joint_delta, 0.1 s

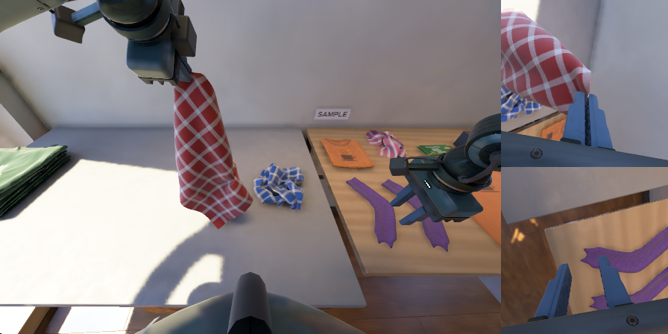R joints 122 83 -120 130 -93 82 -44, 362 -330 990, 18 1 -98, 98 0 18, 33. L joints 111 37 -74 116 71 -98 -20, 483 119 1237, 75 -1 -66, 66 -7 75, 2. Torso joints 401. Base. Head 0 41. Camera 113 0 1336, 75 0 -66, 0 -100 0

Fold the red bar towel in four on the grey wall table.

L500514503477456525498499 B500500500 E500500
